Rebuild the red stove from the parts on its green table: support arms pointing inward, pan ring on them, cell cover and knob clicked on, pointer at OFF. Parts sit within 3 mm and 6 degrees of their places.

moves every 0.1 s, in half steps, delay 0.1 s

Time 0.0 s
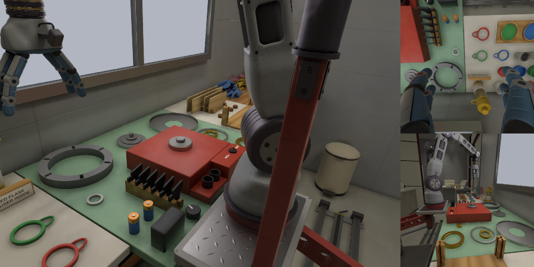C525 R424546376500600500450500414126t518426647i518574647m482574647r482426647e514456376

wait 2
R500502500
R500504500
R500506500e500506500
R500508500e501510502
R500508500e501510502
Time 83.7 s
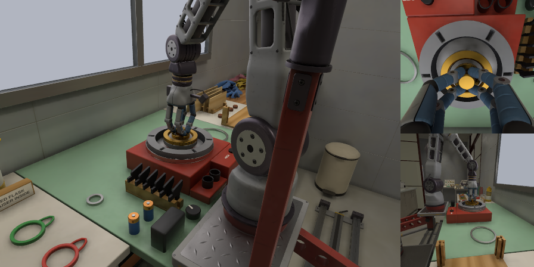C525 R490589440500600501450501413004t519490645i518509645m482509645r482489645e531457390

Rm500501500
Rt500499500r500499500
Rt500499500i500501500m500501500r500499500
Rt500497500i500503500m500503500r500497500
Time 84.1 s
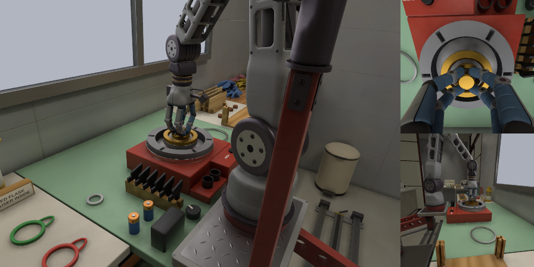C525 R490589440500600501450501413007t519488645i518511645m482510645r482487646e531457390

Rt499491500i500510500m500510500r500492500
Rt499487501i500514501m500514501r500488501
Rt499487501i500514501r500488501
R500498500t499490501i500512501m500507501r500493501
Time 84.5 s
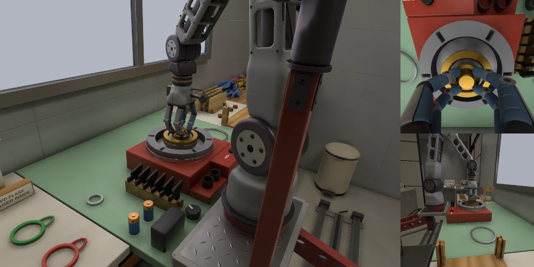C525 R490589440500600501450501413029t519476646i518521645m482521646r482478646e531457390

R500480500t500498501i500509502r500496501
R500460500t500503500i500503501m500501501r500500501
R500442500t500505500i500496500m500499500r500502500
R500438500i500494500
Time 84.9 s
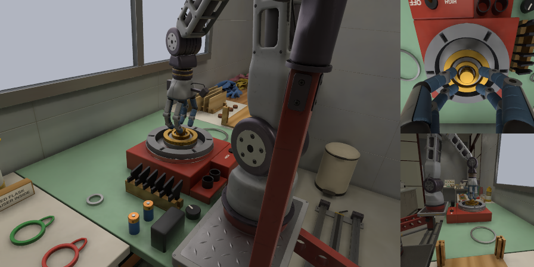C525 R490581440500600501450501413037t518475646i518528647m482524646r482475647e535456385

R500458500m500499500
R500486500
hold
hold
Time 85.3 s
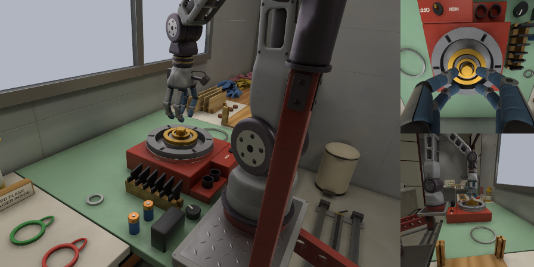C525 R490576440500600501450501413031t518477646i518523647m482523646r482476647e538456382

hold
B500493500
B500482500
B500469500
B500458500
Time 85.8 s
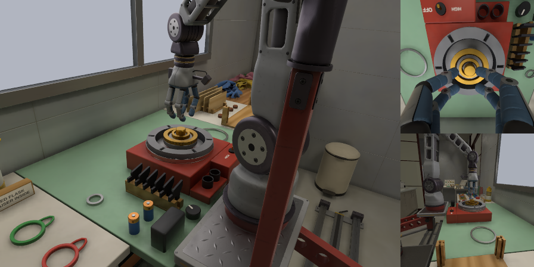C525 R491576443500600501450501413030t518477646i518523647m482523646r482477647e540456384

B500449500
B500442500
B500438500
B500436500
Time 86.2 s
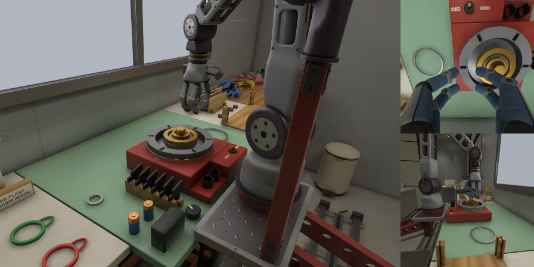C525 R502576461500600501450501413030t518477646i518523647m482523646r482477647e550456403

B500438500
B500442500
B500448500
B500456500
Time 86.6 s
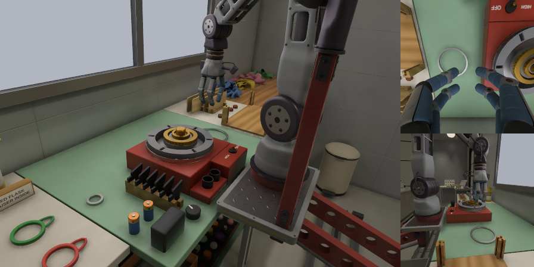C525 R516576485500600501450501413030t518477646i518523647m482523646r482477647e564456426

B500467500
B500479500
B500491500
hold
